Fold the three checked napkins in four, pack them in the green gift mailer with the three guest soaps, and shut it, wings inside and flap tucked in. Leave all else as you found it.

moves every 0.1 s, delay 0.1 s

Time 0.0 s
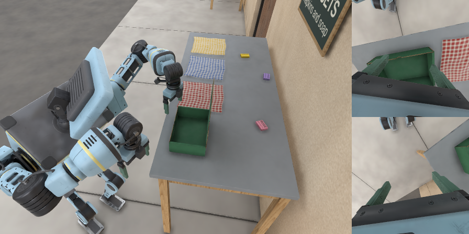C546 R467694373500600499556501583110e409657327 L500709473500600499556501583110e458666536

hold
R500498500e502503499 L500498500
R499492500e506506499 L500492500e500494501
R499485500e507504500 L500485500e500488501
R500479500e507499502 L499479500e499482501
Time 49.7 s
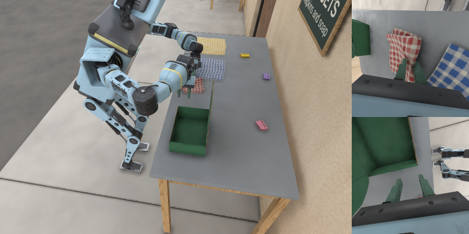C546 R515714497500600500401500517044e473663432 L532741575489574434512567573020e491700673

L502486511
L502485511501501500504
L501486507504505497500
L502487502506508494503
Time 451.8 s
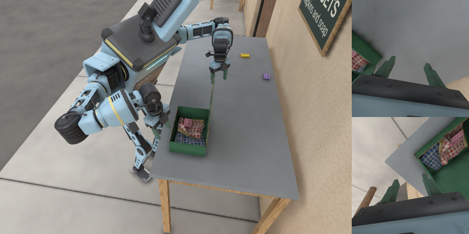C546 R491698418519598497557491582060e409663394 L567708526508599488585499552077e574663609

L526498484496487496500
L525498482496487496503
L524499479495487496500
L523499476495487496500
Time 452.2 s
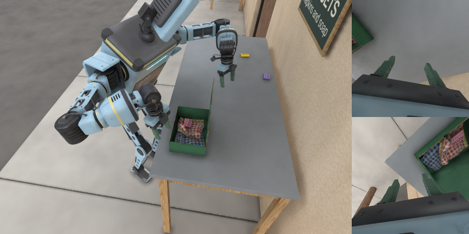C546 R491699418519598497557491582060e409663394 L579708519516597484573499568080e575664605

L523499473496487496500e506498476
L517499478497490497500
L507499489
hold
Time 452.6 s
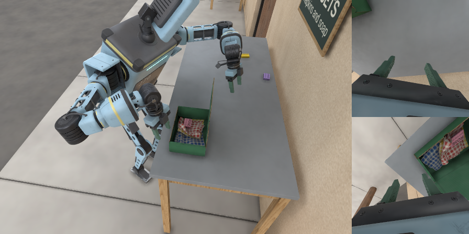C546 R491699418519598497557491582060e410663394 L588707509524595482559500581080e578664595

L500500501
hold
B500501501
B498503502
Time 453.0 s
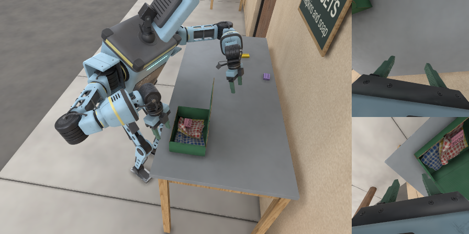C546 R491699418519598497557491582060e410663394 L589707508525595482558500581080e578664595

B497507505
B495512507
B494517510
B492520512
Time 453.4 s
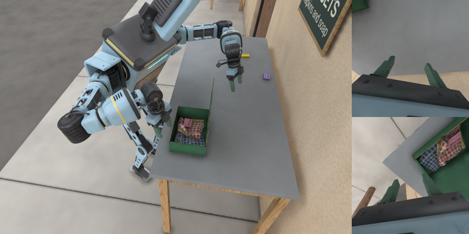C546 R493699421519598497556491582060e412663397 L589707513525595483557500582080e578664600

B491523515
B489526516
B488529518
B487531519
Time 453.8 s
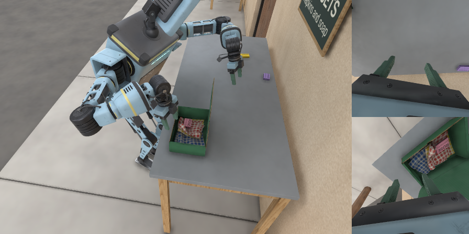C546 R500699434519598498552491585060e421663406 L593707530526595484554500584080e577664616

B487533521
B486535522
B485536523
B485536523
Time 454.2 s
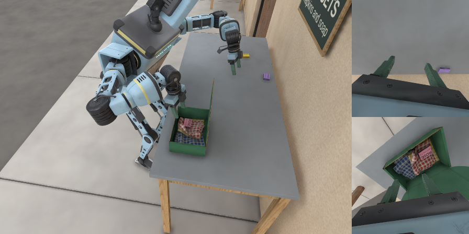C546 R511699453519598499547491588060e433663420 L597707555527595485548500588080e576664640

B485537523
B485537523
B485536523
B486535522
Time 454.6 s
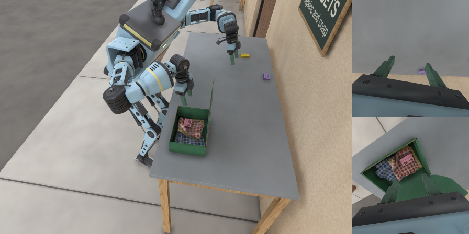C546 R520699475519598501540491591060e445663437 L599707583528595487542500591080e572664666

B487534521
B487532520
B488529518
B489526516
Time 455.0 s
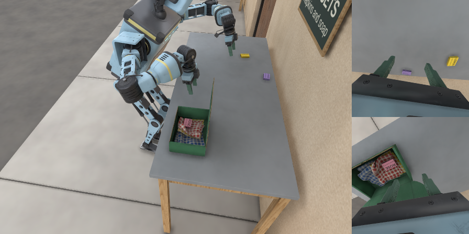C546 R528699497519598502534491594060e455663453 L599707609528595489536500593080e566664690

B490523515
B492520513
B494517510
B495513508
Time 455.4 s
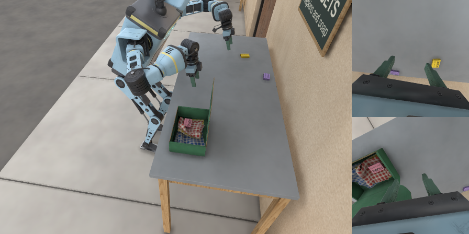C546 R532699512519598503530491595060e462663465 L598707627529595490531500595080e562664707

B496509506
B498505503
B500503501
B503505503
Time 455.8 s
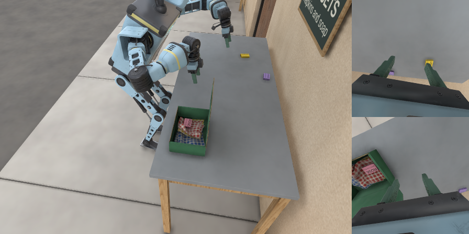C546 R533699518519598503528492596060e464663470 L597707635529595491530500595080e560664714

B505511506
B507518510
B510524513
B512529515
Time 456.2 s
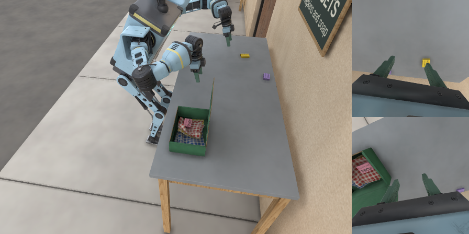C546 R538699522519598504526491596060e470663474 L600707640529595492528500596080e561664719

B513532516
B513534518
B513534519
B513533518
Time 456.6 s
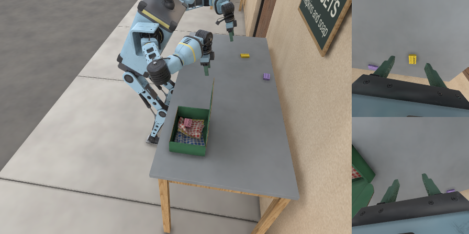C546 R552699539519598505521491597060e486663486 L608707660530595493523500597080e565664736

B513531516
B512528515
B510524513
B507519510
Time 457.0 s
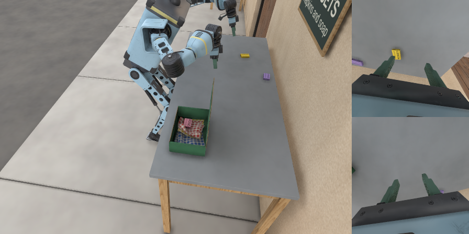C546 R566699556519598505516491598060e502663500 L615707680530595494518500598080e568664754

B505513507
B502507504
hold
hold
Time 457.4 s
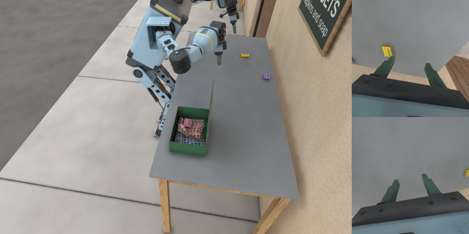C546 R571699564518598506514492599060e509663507 L618707689530595495516500599080e569664762

hold
hold
hold
hold
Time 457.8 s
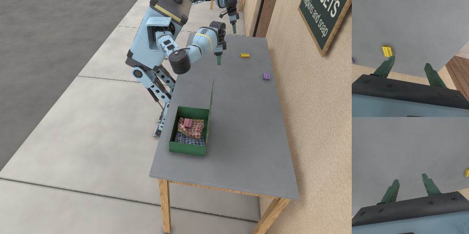C546 R571699564519598506514491599060e509663507 L618707689530595495516500599080e569664762

hold
R504502501 L501501498
R511504504499501499503 L502503496
R520508507499501498500 L504507493500499501500
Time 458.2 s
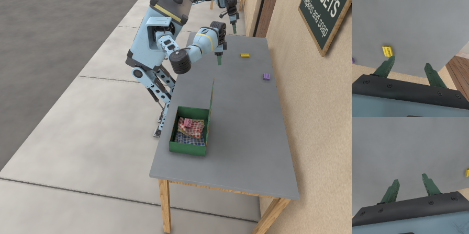C546 R572699564519598506514492599060e510663507 L618707688530595495516500599080e569664761

R529511509499502497500 L506509490500498501497
R536514511498503496500 L508510486500498501500
R540516513497503495505 L509511484500498501500
R541517514498503495500 L509512485500497500500
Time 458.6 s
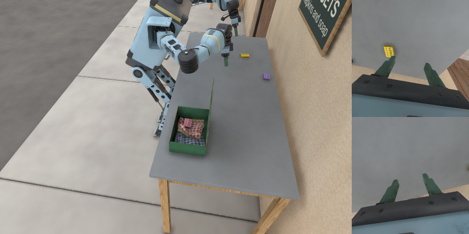C546 R586705569524597502517493598068e520665511 L621711683529596496513500599077e572665757

R542517514498502495503e530505518 L509512485500497500496
R542517513497502495500e529504519 L508512484500498501500
R542516513497503494503e528506521 L508513485500498501500
R542516514498503494500e527507522 L509513485500498501500
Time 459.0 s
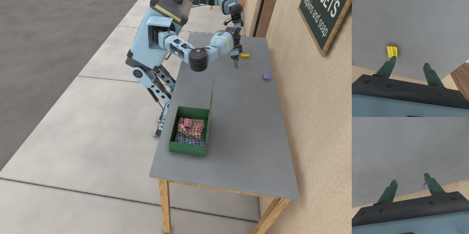C546 R604712575530595498520496598074e534668519 L625717676528596497509500600073e577668749

R542516514498503495503 L509511485500498501496
R542516513498503495500 L508512485500497501500
R542516513498503495503 L509511484500497500500
R542517514498503495500 L508513484500498500500
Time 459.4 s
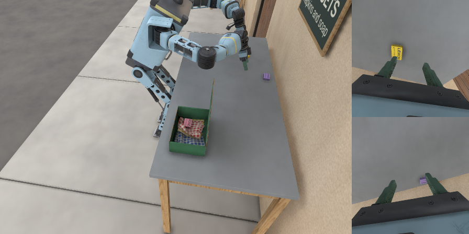C546 R623720581537593493525497597080e546672530 L629722670526597499505500600069e580670742

R542516514497502494503 L509512485500498501496e506502480
R542516514497502494500 L509512485500498501500
R541516513498503495500 L508511485500498500500
R537516512498503496500 L507511486500498500500
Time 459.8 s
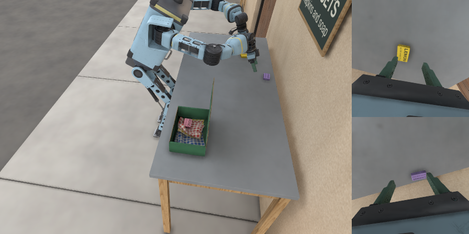C546 R641727588543589488528499596083e556675544 L632728663525597500502500600065e583672733

R532511510498502495503 L507509488500498501500
R523508507 L505506492
R514505504499501498500 L502503495500499500497
R506502501 L501501498500499500497
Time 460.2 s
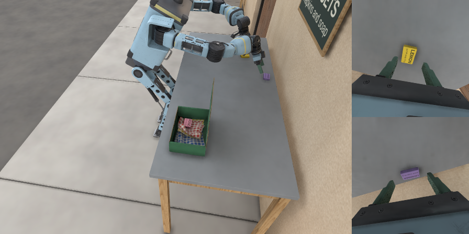C546 R653732592547587485531500595086e562679558 L635731658524597500499500600063e584674726

L500501499500500500500
hold
L500500500
hold
hold
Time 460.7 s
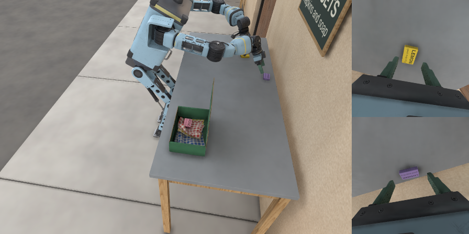C546 R654732592547587484531500595086e562679560 L635731658524597500499500600062e584675725

hold
R502501499 L500501500
R504502498e501497502 L500503500
R505505497500499500500 L501506500
R507507496500498500500 L502508499
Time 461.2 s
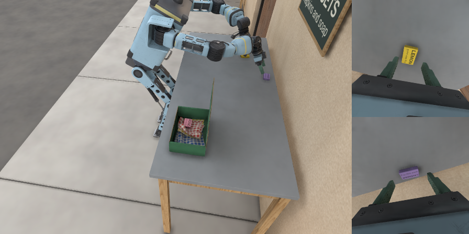C546 R655733591548586484531500595086e562679561 L635732658524597500499500600062e584675725

R509510495 L502509499
R509511495500498500497 L502511499
R508511495 L503511499
R507511496500498499500 L503511499
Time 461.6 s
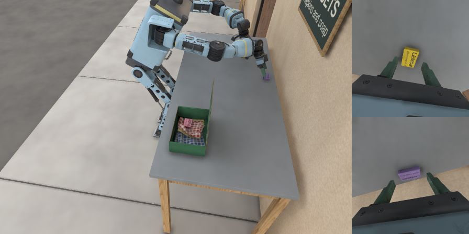C546 R659737589548587486528500596083e563680563 L636737657524597500499500600062e584677724

R507511497 L502511500
R506511498500500500500 L502511500
R505510500 L502510499
R504509499 L502509499
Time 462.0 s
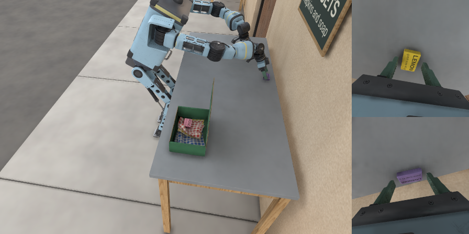C546 R661742588548587486527500596083e564683567 L638741657524597500499500600062e584680723

R502507499 L501506499e500499498
R501504499 L500504500
R501502500 L501501500
hold
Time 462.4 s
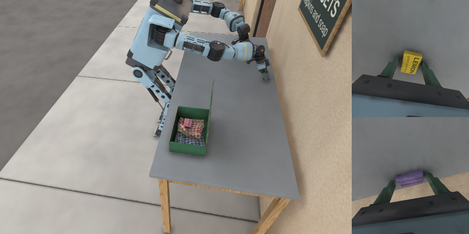C546 R662745588548586486527500596083e564684570 L638744657524597500499500600062e584680722

hold
hold
R500499500500500500497 L500500500500500500497
hold
R500500500500500500497 L500500500500500500497
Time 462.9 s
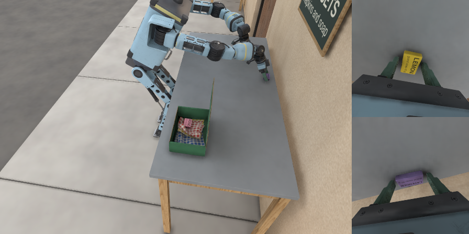C546 R662745588548587486527500596080e564684571 L638744657524597500499500600059e584681722

hold
R500500500500500500497 L500500500500500500497
hold
R500500500500500500497 L500500500500500500497
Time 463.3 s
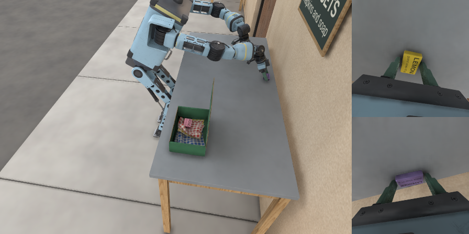C546 R662745588548586486527500596074e564684571 L638744657524597500499500600053e584681722

hold
R500500500500500500497 L500500500500500500497
hold
R500500500500500500497 L500500500500500500497
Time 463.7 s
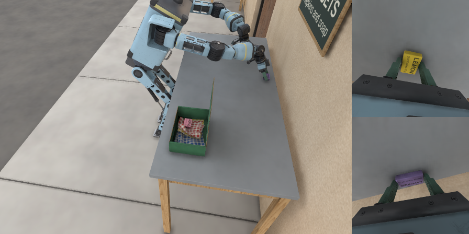C546 R662745588548586486527500596068e564684571 L638744657524597500499500600047e584681722

hold
R500500500500500500497 L500500500500500500497
hold
L500500500500500500497
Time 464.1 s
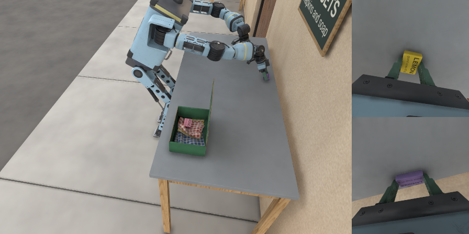C546 R662745588548587486527500596065e564684571 L638744657524597500499500600042e584681722

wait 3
R500498500 L500498500
R499496500 L499497500
R498493501 L499494501
R497491501 L498491501500501500500
R494488502500499501500 L497488502
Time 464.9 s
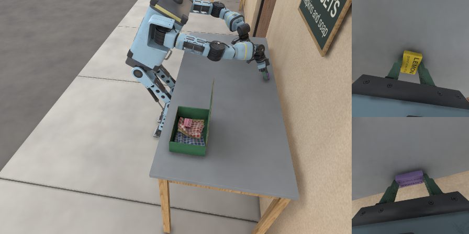C546 R662743588548586486527500596065e564684569 L638743657524597500499500600042e584680722

R492486503 L496486503500501500500
R490484503 L495485504
R488484504501500501500 L494486504500501500500
R486485505501499502500e497490485 L493486505
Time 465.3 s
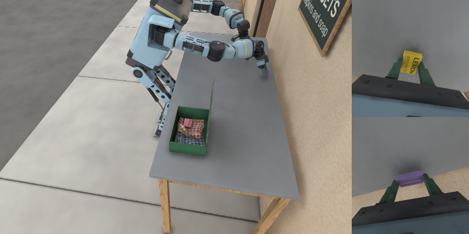C546 R659737589548587487526500597065e563681564 L636737658524597500501500600042e584677725

R484486506 L493485506500502500500
R481486507500499502500 L492484507
R478486509500498503500 L490484508500502499500
R475485511501497504500 L489484510500503499500
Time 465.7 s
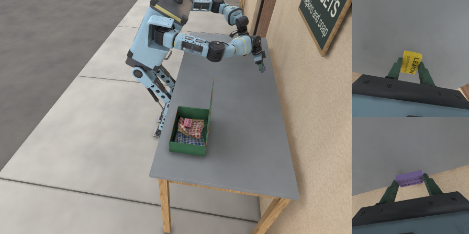C546 R652731592546588488525500597065e561677557 L633730661524597499503500600042e584674730

R471485513501497504500 L488484513500503500500e495489519
R466486514501498503500 L486485515500503500500
R463486516501498503500e494491485 L484485516500503499500
R459486518501498504500 L483484518500503499500
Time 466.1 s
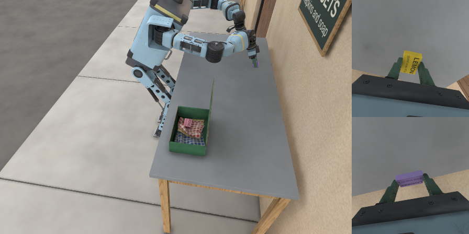C546 R639724597542590491521500598065e559675550 L627723666526597498508500600042e581670738

R456485519500498504500 L482483519500502500500
R453486520500498504500 L481482520500502500500
R452487521501498504500e496493493 L481483521500503500500
R456488519501498503500e498493496 L482486520500502500500
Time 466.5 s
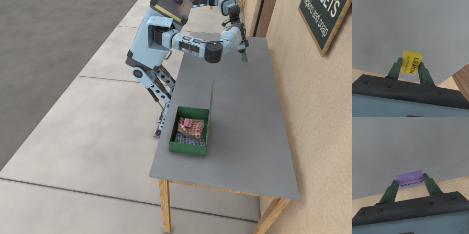C546 R619718605538592493518500598065e556672545 L619716675527596497512500599042e577668749

R462490517500498503500e500495500 L485488517500502500500
R473494513e501497501 L489492512
R483496509501499501500 L494494507500501500500
R492499504 L497499503
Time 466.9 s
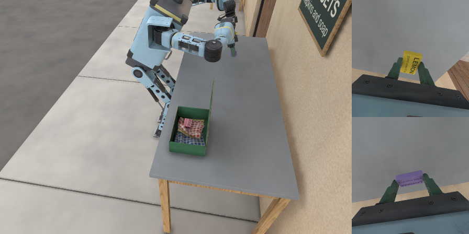C546 R603713612535594494516500599065e556669544 L612710682527596496515500599042e572665757

R498499501500500501500 L499499501
hold
hold
hold
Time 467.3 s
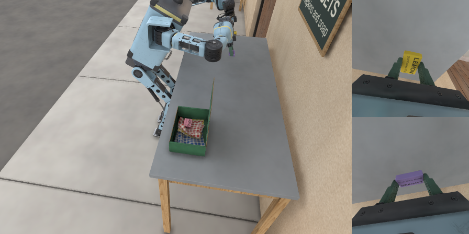C546 R601713613534594495515500599065e556669544 L611710683527596496515500599042e571665758

B498497500
B495493500
B491488499
B487484499
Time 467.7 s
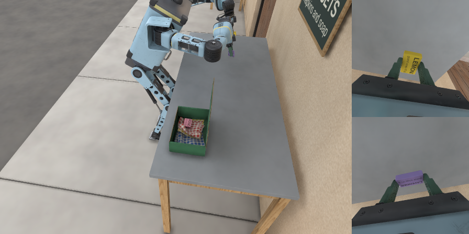C546 R599713612534594494515500599065e555669543 L610710682527596496515500599042e570665757

B483480499
B480476499
B478472499
B476469499
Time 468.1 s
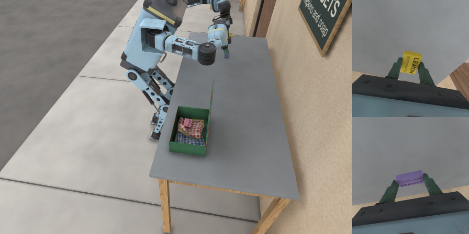C546 R590713603534594494515500599065e546669535 L601710673527596496516500599042e562665749

B474467498
B472465498
B471464499
B471464499
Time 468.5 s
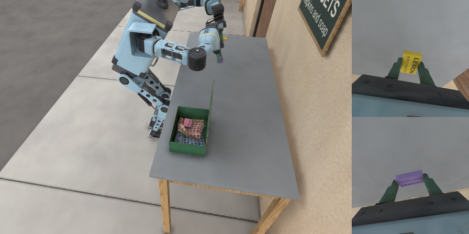C546 R576713589534594494516500599065e532669522 L587710659527596496516500599042e549665736

B471464498
B472465498
B473466499
B475468499
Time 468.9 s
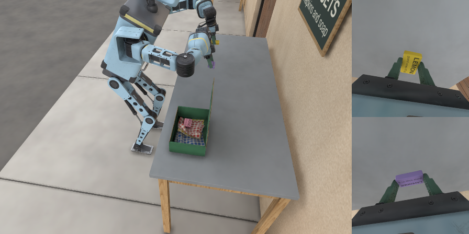C546 R560713575534594494516500599065e516669508 L572710645527596496516500599042e534665722

B477471498
B479474498
B482478499
B486482500
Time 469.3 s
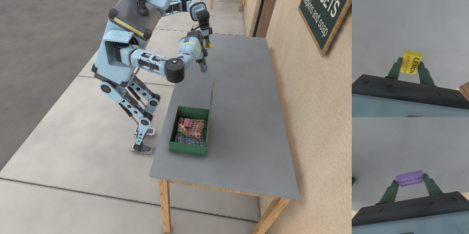C546 R548713563534594494517500599065e503669496 L560710633527596496517500599042e522665710

B489486500
B492490499
hold
B499498500
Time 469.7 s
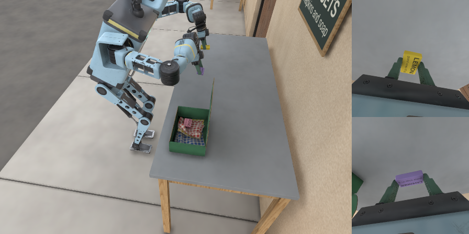C546 R542713558534594494517500599065e497669491 L555710628527596496517500599042e516665704

B500497501
B500495500
B500492500
B500489500
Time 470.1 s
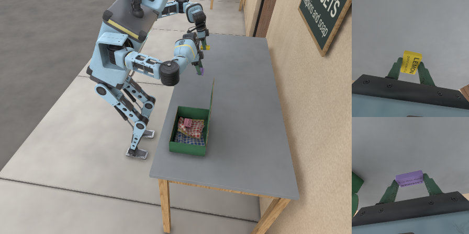C546 R543713557534594494517500599065e496669489 L555710627527596495517500599042e516665703

B500486500
B499483500
B499481500
B500479500
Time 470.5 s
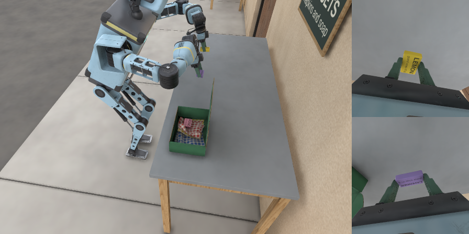C546 R541713551534594494517500599065e495669483 L553710620527596495517500599042e515665697

B500477500
B500475500
B499473500
B499470500
